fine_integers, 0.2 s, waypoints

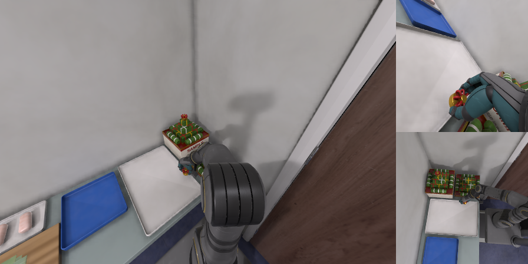R 371 -118 59, 0 0 -100, 95 32 0, 29, tips 13 18 104, 17 60 105, 3 60 105. Base. Camera 6 103 620, 62 -51 -59, -64 -77 0
37066,-11789,5857,18326,25454,7,2922,1264,1821,10434,1741,5998,10511,291,6007,10539,0,0,0

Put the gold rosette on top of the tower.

36579,-15686,11655,18496,25434,2,1427,1362,3130,10137,1700,5077,10316,323,5506,10414,7,1,1
